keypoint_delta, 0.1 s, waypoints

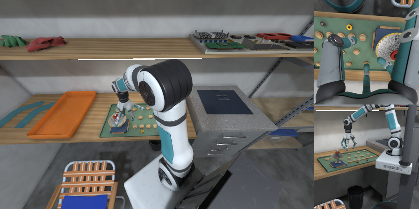R -205 590 481, 0 100 0, -66 0 75, 66, tips 0 -49 147, 113 -36 129, 22 30 140, -22 30 140, -113 -37 129. Base. Camera 781, 0 71 71, 100 0 0

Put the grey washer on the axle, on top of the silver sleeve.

R531514495485499518518500480t500515489i499500500m492488493r508489493l500500499 B501501499
